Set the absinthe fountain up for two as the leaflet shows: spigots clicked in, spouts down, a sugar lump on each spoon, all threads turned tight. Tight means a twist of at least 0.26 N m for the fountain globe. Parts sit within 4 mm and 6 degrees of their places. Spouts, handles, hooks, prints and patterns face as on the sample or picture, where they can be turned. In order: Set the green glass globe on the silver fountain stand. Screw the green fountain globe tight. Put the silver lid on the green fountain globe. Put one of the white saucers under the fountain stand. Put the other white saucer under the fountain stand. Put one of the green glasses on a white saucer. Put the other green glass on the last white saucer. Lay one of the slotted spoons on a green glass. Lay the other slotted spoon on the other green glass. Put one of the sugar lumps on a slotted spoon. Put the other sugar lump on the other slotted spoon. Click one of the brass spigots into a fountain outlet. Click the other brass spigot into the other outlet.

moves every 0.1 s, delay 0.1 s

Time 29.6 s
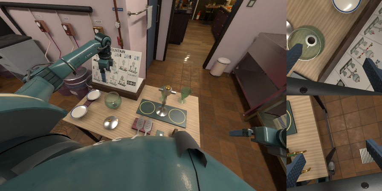C549 R605604280512594532594500465110e628541194 L437597380479598499504502600110e407557319 E520549

L505489501496518503500e503485506
L504490501495518503500e503486505
L504490501495517503500e504487505
L504490500495517503500e503486504
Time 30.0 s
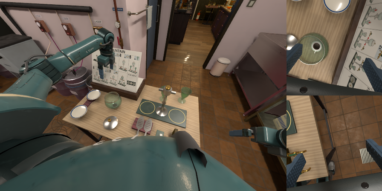C549 R605604280512594532594500465110e628541194 L439593380474597499530509595110e409551321 E520549

L504491500495518503500e503489503
L504491500495518503500e503488503
L504492500495518503500e503488503
L504493500495518502500e502490502
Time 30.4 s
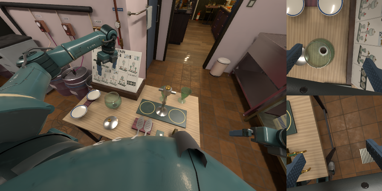C549 R605604280512594532594500465110e628541194 L441589380469595500554518582110e410546323 E520549

L504494499494517502500e503490502
L503494499494517502500e502489502
Re500501501 L503494499494517502500e503489502
L502495499494517503500e503491502
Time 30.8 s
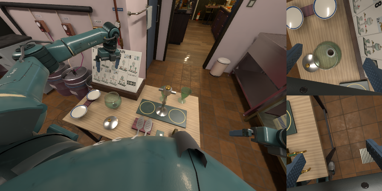C549 R605603280512594532594500465110e628541194 L442586380467594500571525566110e411541324 E520549

L503495499494518502500e503490503
L503497499493518502500e503495501
L503496499493517502500
Re501500500 L503497498493517502500e502491501
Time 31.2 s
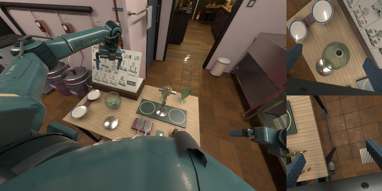C549 R605604280512594532594500465110e628542194 L443584379463593500586534538110e413539325 E520549

L502497498493517501500
L502497498493517501500
L502499498493517502500
L503499498493517502500
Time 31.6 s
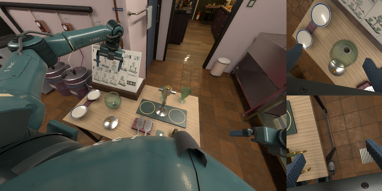C549 R605604280512594532594500465110e628541194 L444583378461592500592539511110e414536325 E520549

L503499498493517501500e500490499
L502500498493517501500
L502500497493517501500
L503501497492517501500
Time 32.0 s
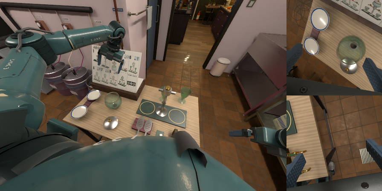C549 R605604280512594532594500465110e628542194 L446584377460591501590540482110e414534325 E520549

L502501498492517501500
L502501497492517500500
L502501497492517500500
L502502497493516500500
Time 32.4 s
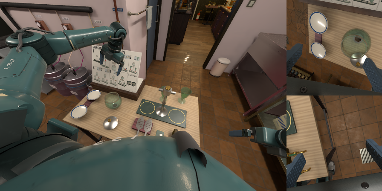C549 R605604280512594532594500465110e628542194 L446584376459591500583537458110e414534325 E520549

L502503497493517501500
L502503497492517501500
L502503496492517500500
L502503496492517500500
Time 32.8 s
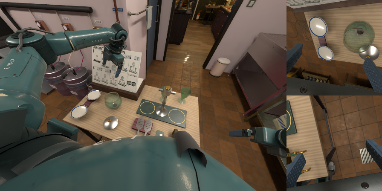C549 R605604280512594532594500465110e628542194 L447585375459591501566530431110e414534325 E520549

L501504496492517500500
L501504497492516500500
L501504497492516500500
L502504496493517499500
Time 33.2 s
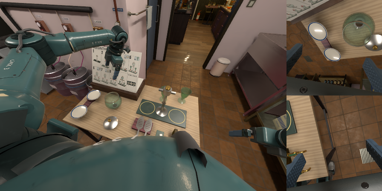C549 R605604280512594532594500465110e628542194 L448587373459591500546521414110e414534325 E520549

L502505496493517499500
L501505496492517499500
L501505496492517499500
L501505496493517499500
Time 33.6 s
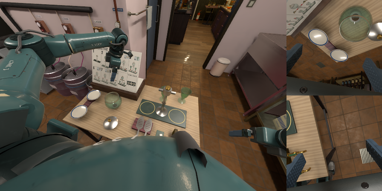C549 R605604280512594532594500465110e628542194 L449589371460592501525511404110e413535324 E520549

L502506496493517499500
L501506496492517499500
L501506496492517499500
L501507496493517499500
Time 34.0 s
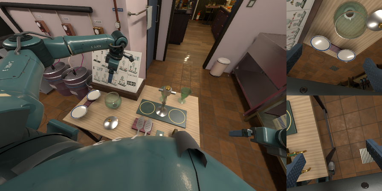C549 R605604280512594532594500465110e628542194 L449591370462592501498500400110e411536324 E520549

L501507496493517499500
L501507496493517498500e497497498
L501507495493517498500e495498497
L500506496493517498500
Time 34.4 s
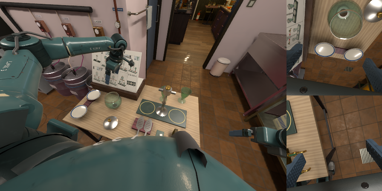C549 R605604280512594532594500465110e628541194 L450594368464593501469489406110e410535323 E520549

L500507496493517498500
L500507496494517498500
L500507496494517498500
L500508496494517498500
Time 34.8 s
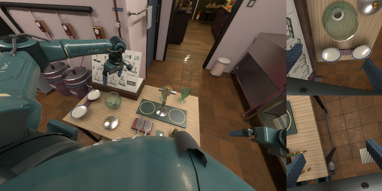C549 R605604280512594532594500465110e628541194 L450597366467594501448482417110e408536322 E520549

L500508496494518498500
L500508496494518497500
L500507496495516497500
L499504498497510498500
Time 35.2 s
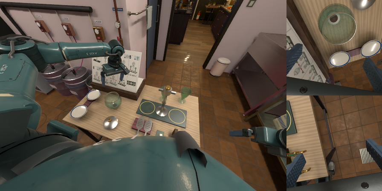C549 R605604280512594532594500465110e628541194 L450601364471596501425478438110e406538321 E520549

hold
hold
hold
L500504498498507499500
L500507497496515498500
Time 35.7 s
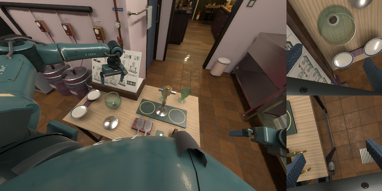C549 R605604280512594532594500465110e628541194 L449601364472596501422478441110e405538320 E520549

L498508496495518497500
L498508496495518497500
L499508497495518497500
L498508497495518497500
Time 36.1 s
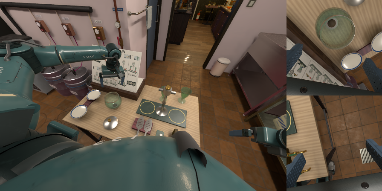C549 R605604280512594532594500465110e628541194 L449605363476597501410478463110e403539319 E520549

L498508497496517496500
L497508497497517496500
L497507497497518496500
L497507497497518496500
